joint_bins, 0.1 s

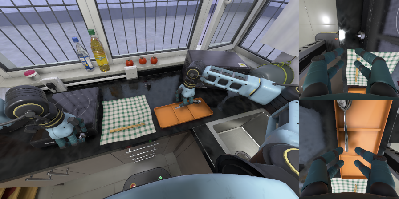R joints 74 68 -79 110 -96 87 38, 446 -300 81, 1 2 -100, -100 -5 -1, 25, tips 19 -21 131, 19 21 131, -19 21 131, -19 -21 131. L joints 126 69 -123 136 -82 82 62, 343 230 139, 0 0 -100, 100 0 0, 26, tips 19 21 131, 19 -21 131, -19 -21 131, -19 21 131. Torso joints 675. Base. Head -14 50. Camera 128 -19 551, 62 -16 -77, -24 -97 0

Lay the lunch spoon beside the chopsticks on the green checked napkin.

126 132 128 120 129 125 116 57 128 128 128 128 128 128 128 128 128 128 128 128 128 128 128 128 128 128 128 59 128 128 128 128 128 128 128 128 128 128 128 128 128 128 128 128 128 128
